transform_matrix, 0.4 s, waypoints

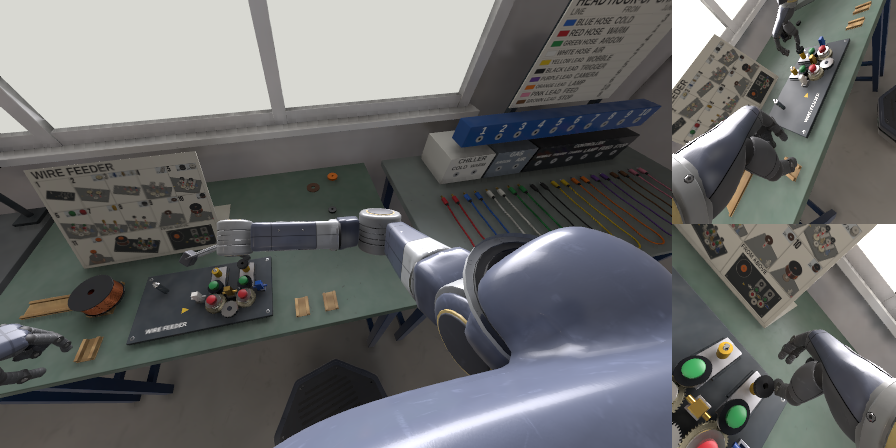R 529 58 65, 0 0 -100, 100 6 0, 33, tips 14 29 123, 24 76 125, 6 77 125, -10 40 66, -21 39 60. L 401 438 131, 1 -1 -100, -62 78 -1, 17, tips 15 -24 125, 16 -69 126, 7 -43 74, -10 -41 66, -22 -39 59. Base. Head -26 52. Camera 103 -32 636, 56 -27 -79, -44 -90 0
right matrix: -0.062 0.998 0.002 0.529 0.998 0.062 0.002 0.058 0.002 0.002 -1.000 0.065; gripper: 0.033; thumb: 0.014 0.029 0.123; index: 0.024 0.076 0.125; middle: 0.006 0.077 0.125; ring: -0.010 0.040 0.066; little: -0.021 0.039 0.060
left matrix: -0.784 -0.621 0.007 0.401 -0.621 0.784 -0.012 0.438 0.002 -0.014 -1.000 0.131; gripper: 0.017; thumb: 0.015 -0.024 0.125; index: 0.016 -0.069 0.126; middle: 0.007 -0.043 0.074; ring: -0.010 -0.041 0.066; little: -0.022 -0.039 0.059
base: 0.000 0.000 0.000
head: -0.452 0.900

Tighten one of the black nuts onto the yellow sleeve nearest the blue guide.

right matrix: -0.077 0.997 -0.003 0.503 0.997 0.077 0.000 0.080 0.000 -0.004 -1.000 0.064; gripper: 0.052; thumb: 0.012 0.009 0.125
left matrix: -0.783 -0.621 0.007 0.400 -0.621 0.783 -0.012 0.438 0.002 -0.014 -1.000 0.131; gripper: 0.016; thumb: 0.015 -0.025 0.125; index: 0.015 -0.069 0.126; middle: 0.007 -0.043 0.075; little: -0.021 -0.039 0.059
base: 0.000 0.000 -0.001
head: -0.450 0.900
